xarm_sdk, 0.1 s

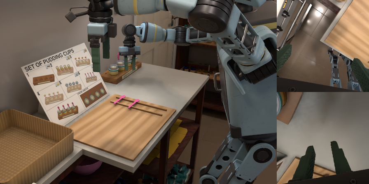R 529 -346 965, -8 23 -97, -89 -45 -3, 30. L 507 362 1256, 0 0 -100, 0 -100 0, 110. Base. Camera 290 1198 1560, 11 -90 -43, -99 -13 2
right.set_servo_cartesian([529.2, -346.3, 964.8, -178.1, 13.8, -62.7])
right.set_gripper_position(231)
left.set_servo_cartesian([507.0, 362.3, 1255.6, -179.9, 0.1, 0.0])
left.set_gripper_position(850)
base.move(0.0, 0.0, 0.0)

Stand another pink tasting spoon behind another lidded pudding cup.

right.set_servo_cartesian([516.7, -311.6, 957.4, -177.4, 20.9, -69.1])
left.set_servo_cartesian([507.0, 362.2, 1255.5, -179.9, 0.1, 0.0])
base.move(0.0, 0.1, 0.0)
